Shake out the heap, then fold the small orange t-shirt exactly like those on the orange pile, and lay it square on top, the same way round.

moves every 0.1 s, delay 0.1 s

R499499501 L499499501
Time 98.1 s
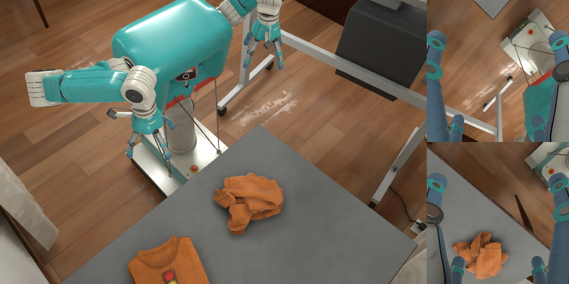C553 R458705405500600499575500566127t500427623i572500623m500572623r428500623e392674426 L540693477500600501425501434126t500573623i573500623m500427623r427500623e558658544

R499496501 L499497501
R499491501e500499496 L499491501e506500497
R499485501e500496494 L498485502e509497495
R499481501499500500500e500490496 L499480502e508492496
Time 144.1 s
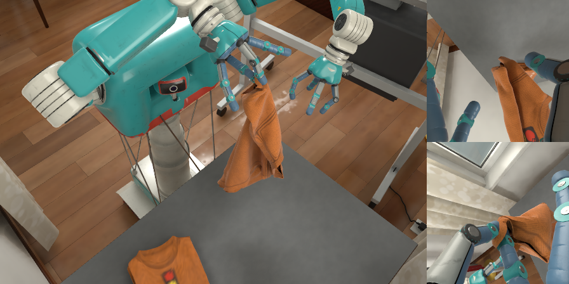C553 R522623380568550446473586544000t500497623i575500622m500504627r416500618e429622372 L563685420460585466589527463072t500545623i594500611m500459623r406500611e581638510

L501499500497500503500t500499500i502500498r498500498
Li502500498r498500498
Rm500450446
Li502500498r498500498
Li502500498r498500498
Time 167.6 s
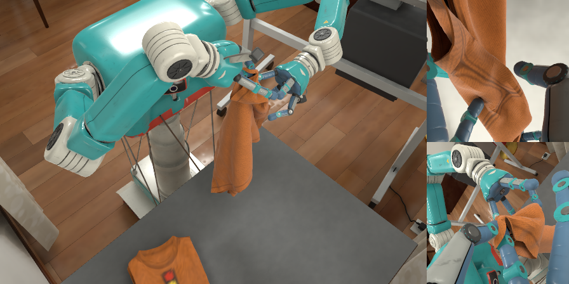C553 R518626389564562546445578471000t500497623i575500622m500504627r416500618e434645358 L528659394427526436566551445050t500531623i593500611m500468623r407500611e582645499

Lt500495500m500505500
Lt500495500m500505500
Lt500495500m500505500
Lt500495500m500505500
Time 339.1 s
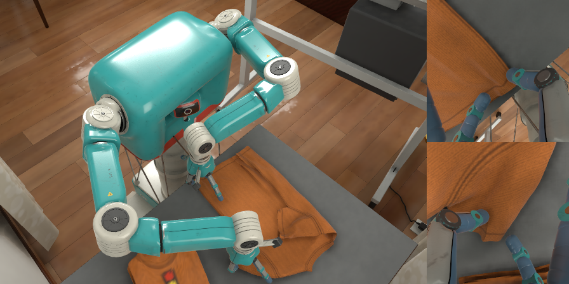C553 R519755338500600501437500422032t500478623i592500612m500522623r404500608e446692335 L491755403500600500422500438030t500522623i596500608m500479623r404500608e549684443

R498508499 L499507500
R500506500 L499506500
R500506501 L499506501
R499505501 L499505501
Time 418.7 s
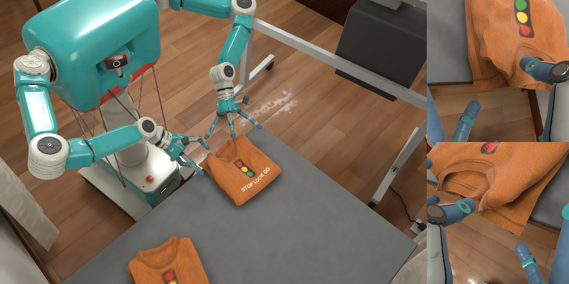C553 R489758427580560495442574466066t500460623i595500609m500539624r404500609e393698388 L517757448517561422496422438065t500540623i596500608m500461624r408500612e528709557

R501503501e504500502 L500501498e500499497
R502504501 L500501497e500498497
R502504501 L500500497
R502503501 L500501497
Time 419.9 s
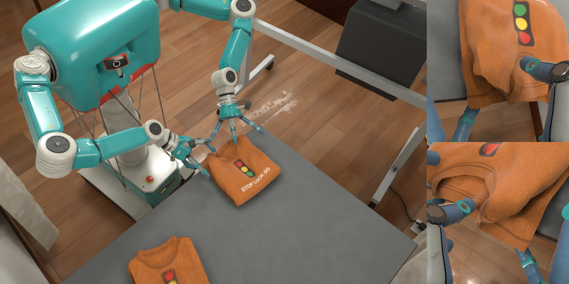C553 R494761426580560495442574466066t500460623i595500609m500539624r404500609e397700390 L519759443517561422495422438065t500540623i596500608m500461624r408500612e527708553

R505498498 L500495499
R503497499 L500493500
R501495500 L500491500m500503499
R499493500 L500491500
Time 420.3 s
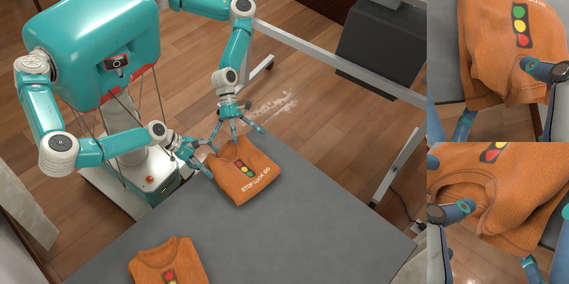C553 R497760426580560495442574466066t500460623i595500609m500539624r404500609e399699391 L519757443517561422496422438068t500540623i596500608m500458624r408500612e527708552

R499491499 L500492500m500504499
R500490500 L500492500
R500490500 L501492499m500505500
R500491500 L501493499
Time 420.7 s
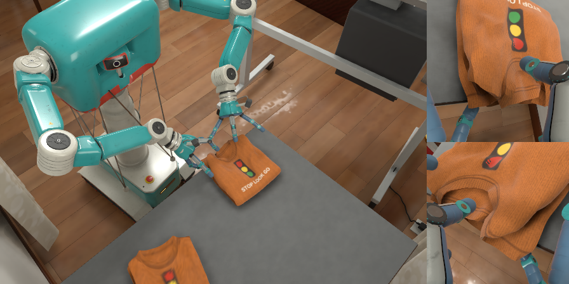C553 R497757426580560495442574466066t500460623i595500609m500539624r404500609e398697391 L519754442517561422496422438067t500540623i596500608m500458623r408500612e528706552

R500492500 L501495499m500501500
R500492500 L501496499m500499500
R500492500e500492500 L501497498m500498500
R500493499e500492500 L501498498
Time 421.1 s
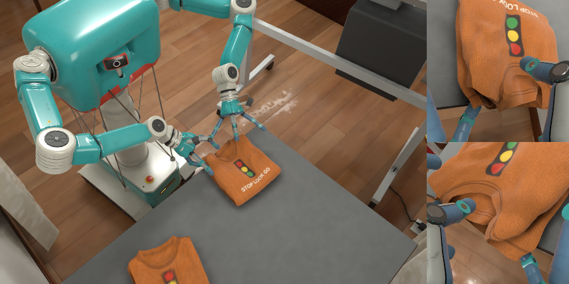C553 R497754425580560495442574466066t500460623i595500609m500539624r404500609e398695391 L520752442517561422496422438064t500540623i596500608m500462623r408500612e528704552

R501495498 L502498497
R502497498 L502498497
R502497498 L502498497
R501498499 Le500496499
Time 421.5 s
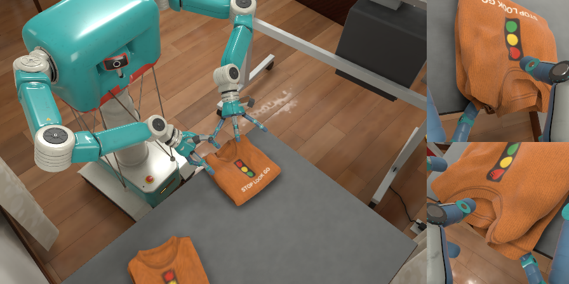C553 R498753424580560495442574466066t500460623i595500609m500539624r404500609e398693391 L521752440517561422495422438065t500540623i596500608m500461623r408500612e528704551

L500498500
L500498500
hold
L499499501t500504500m500496500
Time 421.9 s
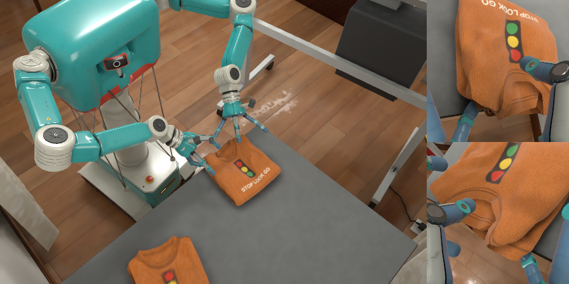C553 R498752424580560495442574466066t500460623i595500609m500539624r404500609e399692391 L521752440517561422496422438066t500540623i596500608m500460623r408500612e527703550

L499498503
L499498505
L499498506
L499498507
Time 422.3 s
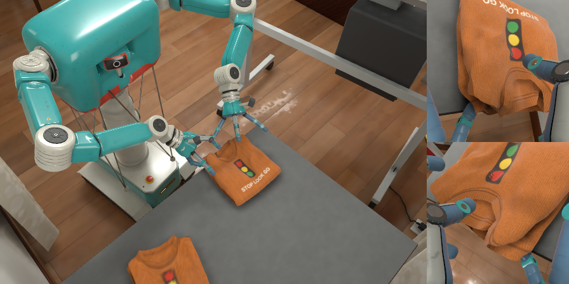C553 R498752424580560495442574466066t500460623i595500609m500539624r404500609e399692391 L521752441517561422495422438072t500543623i596500608m500457623r408500612e528703551

L499499507
L498500507
L498502506
L498503505
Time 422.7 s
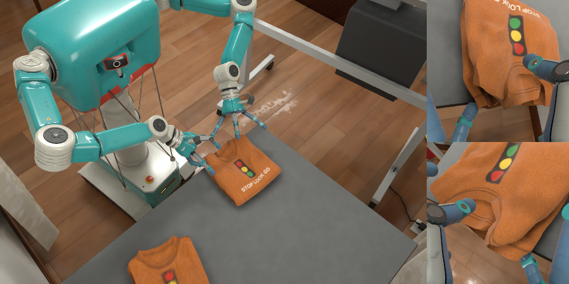C553 R498753424580560495442574466066t500460623i595500609m500539624r404500609e399692391 L521752444517561422495422438073t500543623i596500608m500457623r408500612e528703554

L498504503
L498505502
L498507501
L499507500
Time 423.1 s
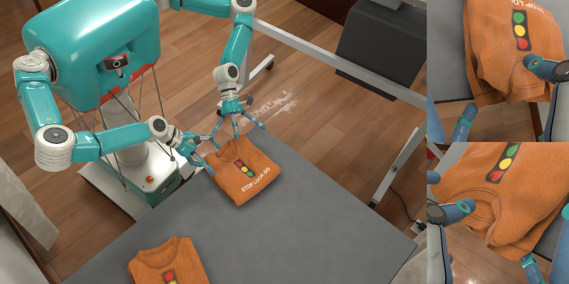C553 R498753424580560495442574466066t500460623i595500609m500539624r404500609e399692391 L520755445517561422496422438073t500543623i596500608m500457623r408500612e528705555

L499506500
L498505499
L497504499
L497504498
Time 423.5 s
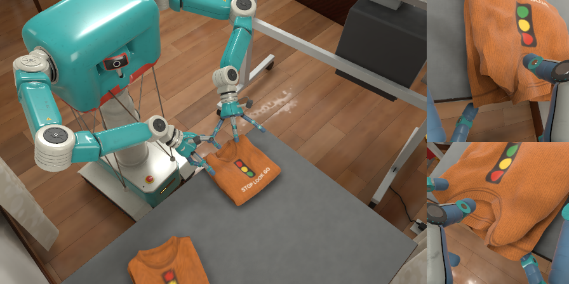C553 R498752424580560495442574466066t500460623i595500609m500539624r404500609e399692391 L520758444517561422495422438073t500543623i596500608m500457623r408500612e528708554

L497503498
L497502497
L498501498
hold
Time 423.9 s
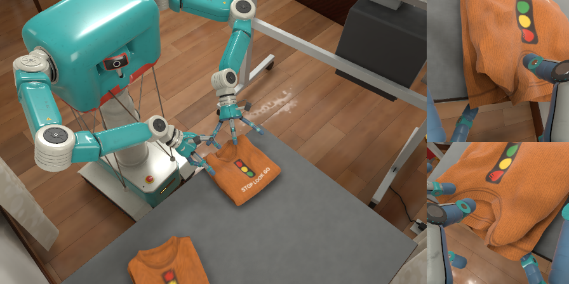C553 R498752424580560495442574466066t500460623i595500609m500539624r404500609e399692391 L519760443517561422495422438073t500543623i596500608m500457623r408500612e527710553

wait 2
Rt500505500i501500499m500495500
hold
Rt500505500m500494500
Rt500505500m500494500
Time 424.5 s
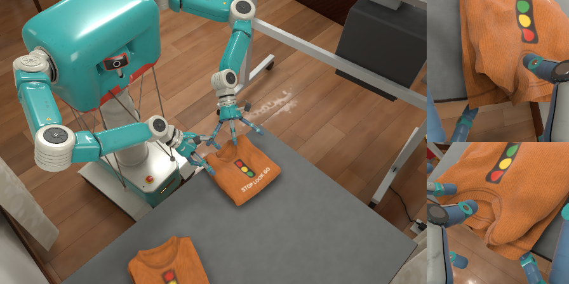C553 R498752424580560495442574466060t500464623i595500610m500536624r404500609e399692391 L519760443517561422495422438073t500543623i596500608m500457623r408500612e527710553

Rt500505500m500494500
Rt500505500m500494500
Rt500505500m500494500
Rt500505500m500494500
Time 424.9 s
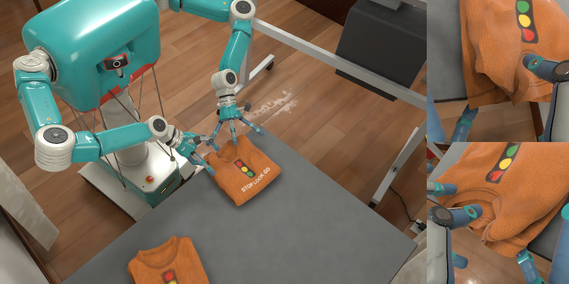C553 R498753424580560495442574466047t500470623i595500610m500530624r404500609e399692391 L519760443517561422495422438073t500543623i596500608m500457623r408500612e527710553

Rt500505500m500494500
Rt500505500m500494500
Rt500505500m500494500
Rt500505500m500493499
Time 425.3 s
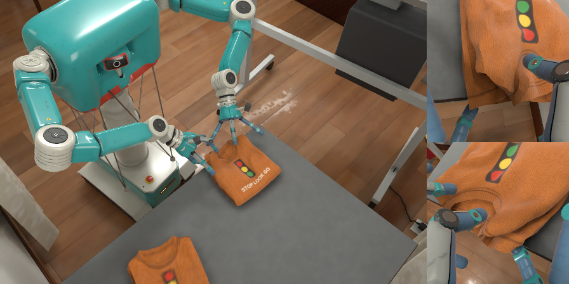C553 R498753424580560495442574466034t500476623i595500610m500523624r404500609e399692391 L519760443517561422495422438073t500543623i596500608m500457623r408500612e527710553

Rt500505500m500493499
Rt500505500m500494500
Rt500505500m500495500
Rt500505500m500495500
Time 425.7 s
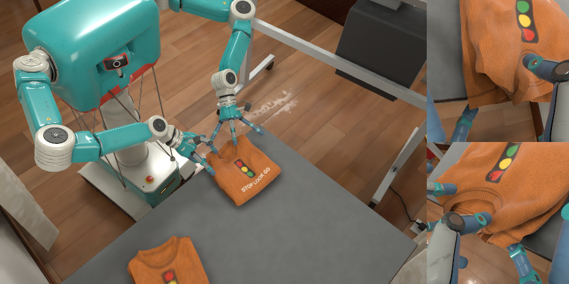C553 R498752424580560495442574466021t500482623i595500610m500516623r404500609e399692391 L519760443517561422495422438073t500543623i596500608m500457623r408500612e527710553

Rt500505500m500494500
Rt500505500m500494500
Rt500506500m500494500
Rt500506500m500493499
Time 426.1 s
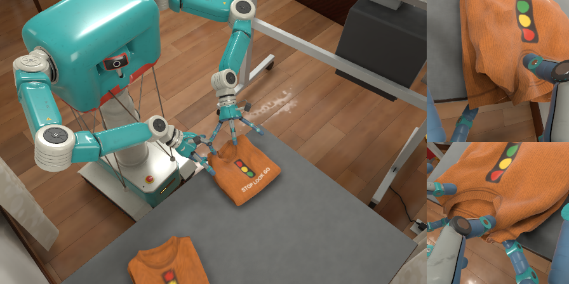C553 R498752424580560495442574466009t500488623i595500610m500511624r404500609e399692391 L519760443517561422495422438073t500543623i596500608m500457623r408500612e527710553

Rt500506499m500492500
Rt500507499m500490500
Rt500506498
Rt500510494i501500499m500483491r501500501
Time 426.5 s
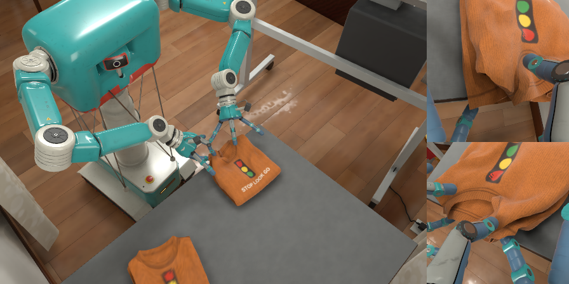C553 R498752424580560495442574466004t500492625i595500610m500509627r404500609e399692391 L519760443517561422495422438073t500543623i596500608m500457623r408500612e527710553

Rt500516490i498500502m500472484r505500504
Rt500521487i495500504m500466479
Ri494500505m500467479r505500504
R499499500i494500505r505500504
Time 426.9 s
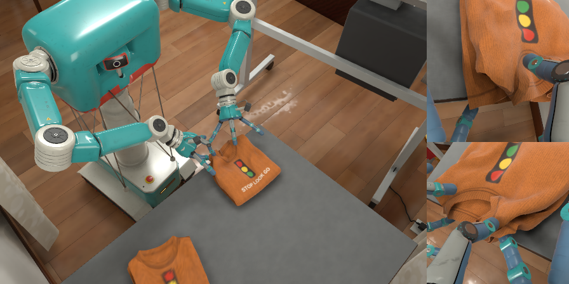C553 R498753424580560495442574466002t500492625i593500612m500507628r407500611e399692391 L519760443517561422495422438073t500543623i596500608m500457623r408500612e527710553

R499500500i495500504r505500504
R499500500r506500504
R499500500r506500504
R498500500i498500501r506500504
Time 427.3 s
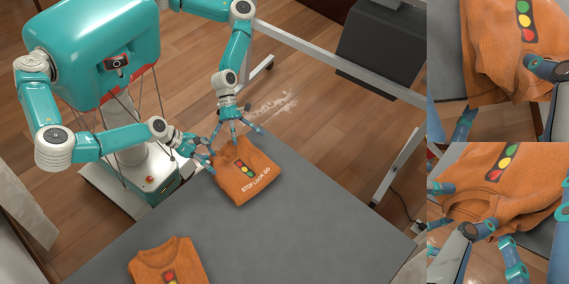C553 R498753424580560495442574466001t500492625i586500617m500506628r413500616e398693391 L519760443517561422495422438073t500543623i596500608m500457623r408500612e527710553

R498500500r506500503
R499500500
R499500499r504500502 Lr495500495
R499500499r506500503 Lr494500494
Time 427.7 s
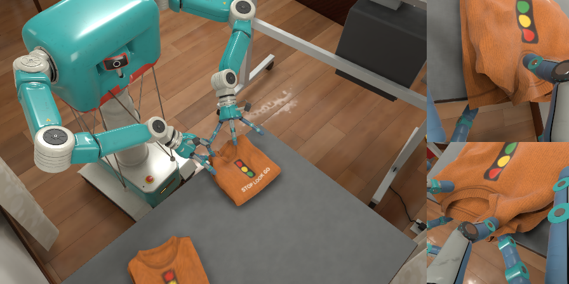C553 R498754424580560495442574466001t500492625i581500620m500506628r418500619e398693391 L519760443517561422495422438073t500543623i596500608m500457623r408500613e527710553

R498501499 L499498501
Lr493500493
R499500500
R499501500 Lr492500492
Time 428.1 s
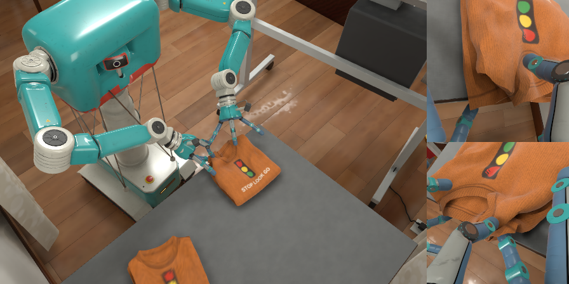C553 R497754423580560495442574467001t500492625i581500620m500506628r419500619e398694390 L519760443517561422495422438073t500543623i596500608m500457623r409500613e527711553

R499501499 Lr492500491
R499501499 Lr491500491
R499501499 Lr491500490
Lr491500490
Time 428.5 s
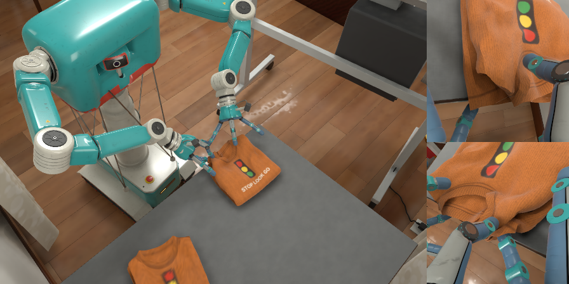C553 R497755423580560495442574467001t500492625i581500620m500506628r419500619e397694390 L519760443517561422495422438073t500543623i596500608m500457623r408500612e527711553

R499501500 Lr491500490
R499501500 Lr491500489
R499501499 Lr491500489
Lr491500489
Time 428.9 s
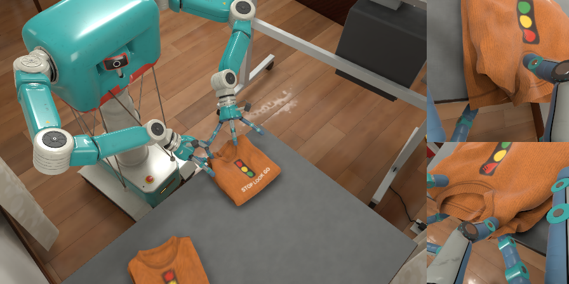C553 R497756423580560495442574467001t500492625i581500620m500506628r419500619e397695390 L519760443518561422495422438073t500543623i596500608m500457623r407500611e527711553

R500501499 Lr491500489
R499501499 Lr491500488
Lr491500488
R500500500 Lr491500488
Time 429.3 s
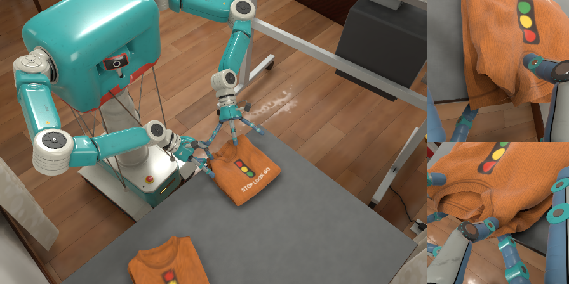C553 R496756423580560495442574467001t500492625i581500620m500506628r419500619e396695390 L519760443518561422495422438073t500543623i596500608m500457623r405500610e527711553

R500501500 Lr490500487
Lr490500486
Lr492500489
Rr505500502 Lr494500490
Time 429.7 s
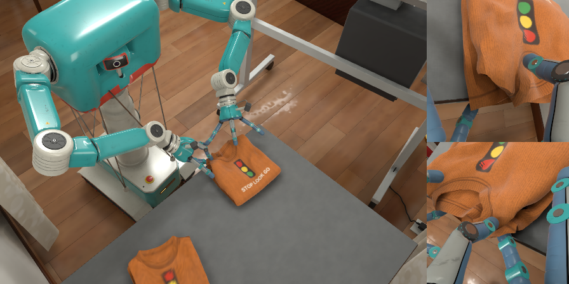C553 R496757422580560495442574466001t500492625i581500620m500506628r420500620e396696390 L519760443517560422495422438073t500543623i596500608m500457623r401500606e527711553

R500498501 Lr500500499
Lr504500504
Lr505500505
hold
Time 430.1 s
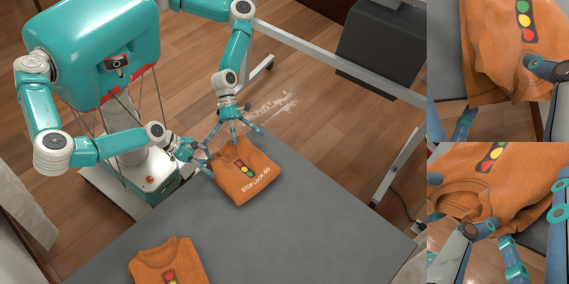C553 R496757422580560495442574466001t500492625i581500620m500506628r425500622e396696390 L518760443517561422495422438073t500543623i596500608m500457623r401500606e527710553

Lr502500502
R498499501 Lr502500502
R496499501 L499498500
R494499500 L498498500r498500498
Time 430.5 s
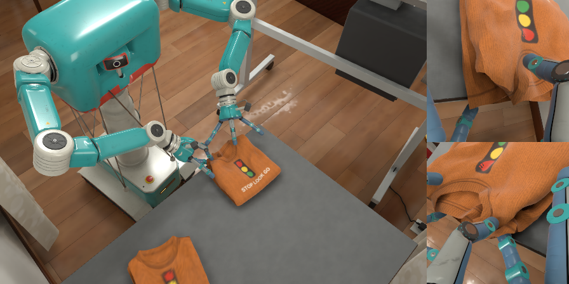C553 R496757423580560495442574466001t500492625i581500620m500506628r426500622e396696390 L519760443516561422496422438073t500543623i596500608m500457623r405500610e527710553

R493499500 L497498499
R493500500 L497498499
R493500501 L498498499
R492499502 L497498499
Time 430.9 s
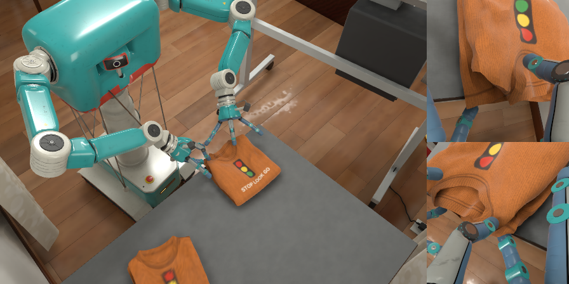C553 R494757423580560495442574466001t500492625i581500620m500506628r425500622e394697389 L518760443517561422495422438073t500543623i596500608m500457623r405500610e527710552

R492499501 L497498499
R492499501e495499498 L497498499
R492499501e497497499 L498498499
R492499501 L498498499
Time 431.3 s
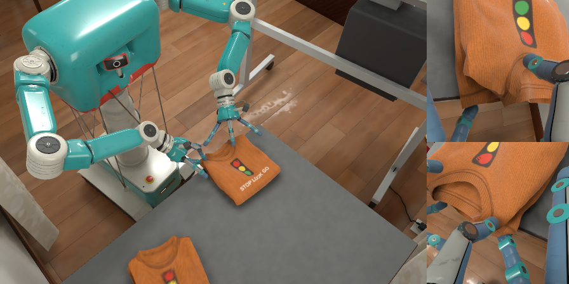C553 R490758423580560495442574466001t500492625i581500620m500506628r425500622e392697388 L517760442517561422495422438073t500543623i596500608m500457623r405500610e527711552

R492500502 L497498498
R492499502 L497498498
R492499501 L498498499
R493499501 L498498499e500498498
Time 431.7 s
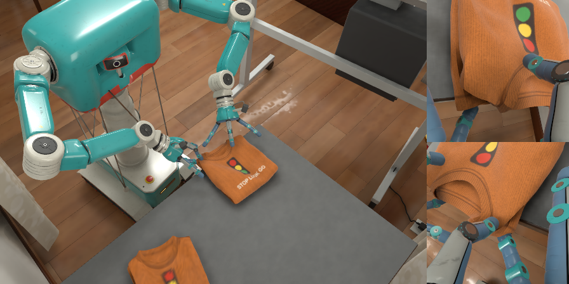C553 R487758423580560495442574466001t500492625i581500620m500506628r425500622e390697387 L516760441517561422495422438073t500543623i596500608m500457623r405500610e526711551

R494499502 L498498499e500497498
R495498502 L498499499
L499499500
hold
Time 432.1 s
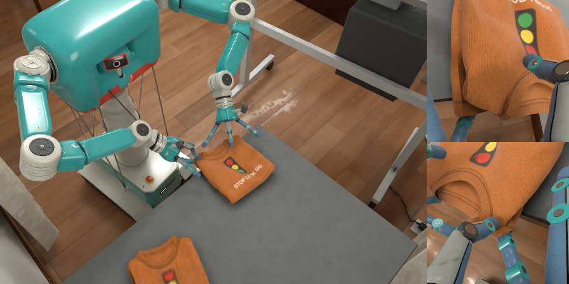C553 R485758424580560495442574466001t500492625i581500620m500506628r425500622e388697387 L516760441517560422495422438073t500543623i596500608m500457623r405500610e526710550

hold
hold
L500498501499500500500t500492500m500508500
L500498502498499500500t500488500m500512500
L500498502t500488500m500512500
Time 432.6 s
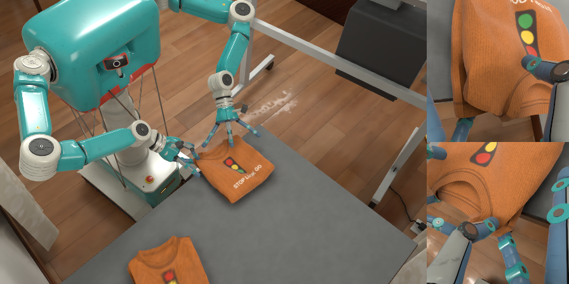C553 R485758424580560495442574466001t500492625i581500620m500506628r425500622e388697387 L516760441517560422496421439065t500539623i596500608m500460623r405500610e526710550

L500498502498499501500t500492500m500508500
L501497502t500495498i499500501m500508498r499500499
L501497502498500500500t500490497i496500503m500517495r501500501
L501497501498499500500t500485494i495500504m500525491r504500503
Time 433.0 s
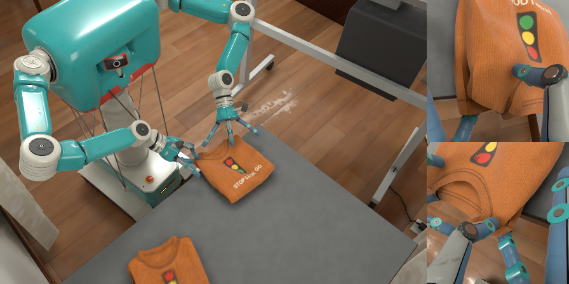C553 R485758424580560495442574466001t500492625i581500620m500506628r425500622e388697387 L516759442517558421497420440047t500528622i596500609m500468623r406500610e526712552

L501496501497499501500t500487495i495500504m500524491r506500504
L502495501t500491496i495500504m500522491r506500504
L503494501497499500500t500495499i495500504m500517493r506500504
L501496502497499500500t500500502i494500504m500504500r506500504
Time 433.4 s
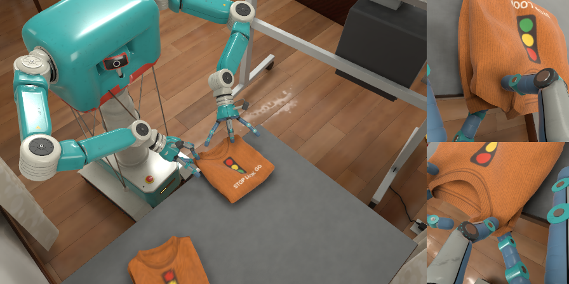C553 R485758424580560495442574466001t500492625i581500620m500506628r425500622e388697387 L517759442517556419499418443011t500513617i590500614m500489616r412500615e527713553

L500497503t500506505i494500504m500491506r506500503
L500497502498499501500i494500503m500490506r505500503
L500496502498499501500t500502503i497500502m500495504r501500500
L500495502t500499501i501500500r498500499
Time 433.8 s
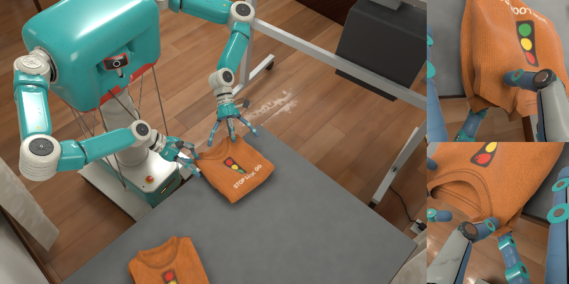C553 R485758424580560495442574466001t500492625i581500620m500506628r425500622e388697387 L517758443518554418501416446020t500518621i583500618m500484620r419500619e527715555

L500494501t500508501i511500493m500490502r489500493
L500494500i511500492r488500492
L500495500t500508501i509500493r490500493
Li506500495r493500495
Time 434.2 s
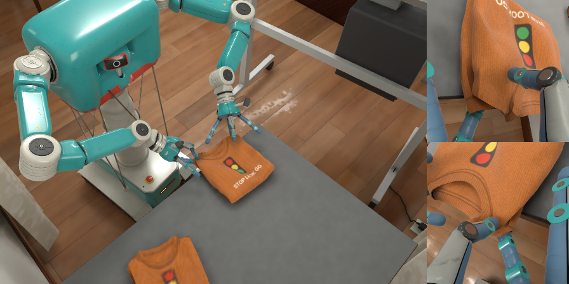C553 R485758424580560495442574466001t500492625i581500620m500506628r425500622e388697387 L518756443518553417501416446035t500524623i592500612m500475623r409500613e527714556

hold
Lt500498500m500501500
Lt500495500m500505500
Lt500495500
Lt500495500m500505500
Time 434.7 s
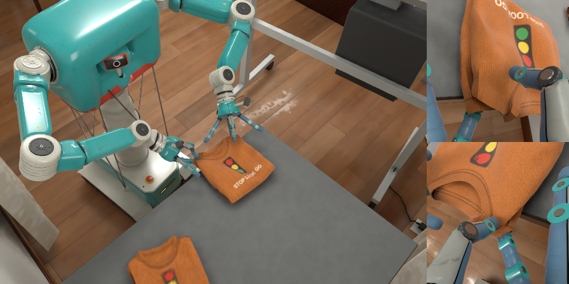C553 R485758424580560495442574466001t500492625i581500620m500506628r425500622e388697387 L518756443518553417501416446036t500524623i597500608m500475623r405500610e527714556

Lt500495500m500505500
Lt500495500m500505500
Lt500495500m500505500
Lt500495500m500505500
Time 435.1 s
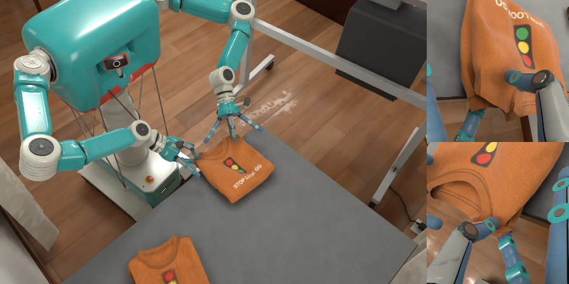C553 R485758424580560495442574466001t500492625i581500620m500506628r425500622e388697387 L518756443518553417501416446024t500518623i597500608m500480623r405500610e527714556

Lt500495500m500505500
Lt500495500m500505500
Lt500495500m500505500
Lt500495500m500506500
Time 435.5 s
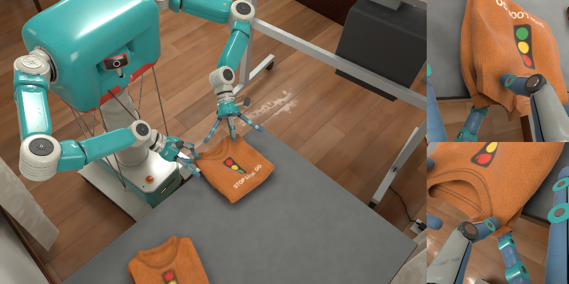C553 R485758424580560495442574466001t500492625i581500620m500506628r425500622e388697387 L518756443518553417501416446012t500511623i597500608m500486623r405500610e527714556

Lt500495500m500506500
Lt500494500m500506500
Lt500494499m500507499
Lt500493499m500509501
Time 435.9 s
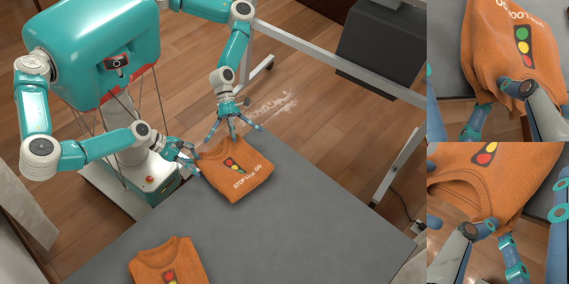C553 R485758424580560495442574466001t500492625i582500620m500506628r425500622e388697387 L518756443518553417501416446003t500507624i597500608m500490625r405500610e527714556

Lt500494498m500510500
Lt500488494i498500501m500517490r500500499
Lt500482489i496500504m500527482r502500502
Lt500478486i495500504m500532477r505500504
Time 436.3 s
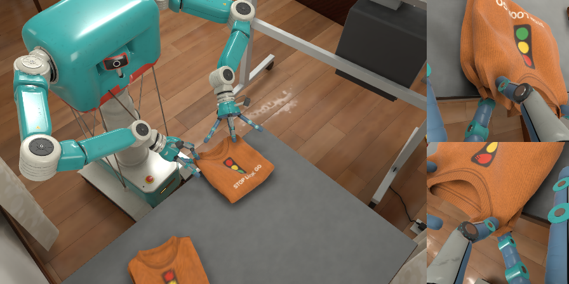C553 R485758424580560495442574466001t500492625i582500620m500506628r425500622e388697387 L517756443518553417501416446000t500505626i596500609m500491628r406500610e527714556

Li495500504r505500504
Li495500504r505500504
L500499501i495500504r505500504
L500500501i494500504
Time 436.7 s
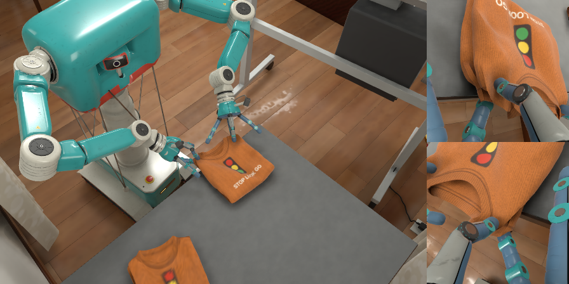C553 R485758424580560495442574466001t500492625i582500620m500506628r425500622e388697387 L518756443518553417501416446000t500503625i590500613m500490628r411500615e527714556

L500501502i494500504
Li494500504
L499500501i494500503
L499500501i496500502
